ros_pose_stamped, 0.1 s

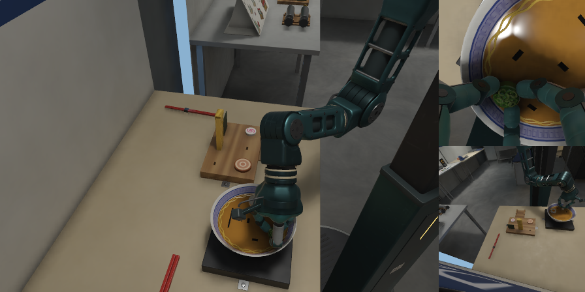R -49 375 109, 0 0 -100, 88 -47 0, 23, tips 0 -24 152, 13 7 152, -18 11 152. Base. Camera -349 635 729, 66 -30 -69, -43 -90 -2
pose: {position: {x: -0.0486, y: 0.3748, z: 0.1092}, orientation: {x: -0.859, y: -0.513, z: 0.002, w: 0.001}}
gripper: {position: 0.0233}
thumb: {thumb_x: 0.0000, thumb_y: -0.0242, thumb_z: 0.1523}
index: {index_x: 0.0125, index_y: 0.0072, index_z: 0.1518}
middle: {middle_x: -0.0184, middle_y: 0.0106, middle_z: 0.1518}
base: {forward: 0.0000, left: 0.0000, turn_left: 0.000}

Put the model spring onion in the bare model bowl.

pose: {position: {x: -0.0486, y: 0.3749, z: 0.1093}, orientation: {x: -0.859, y: -0.513, z: 0.002, w: 0.001}}
gripper: {position: 0.0099}
thumb: {thumb_x: 0.0000, thumb_y: -0.0227, thumb_z: 0.1513}
index: {index_x: 0.0110, index_y: 0.0057, index_z: 0.1508}
middle: {middle_x: -0.0169, middle_y: 0.0091, middle_z: 0.1508}
base: {forward: -0.0001, left: 0.0000, turn_left: 0.000}
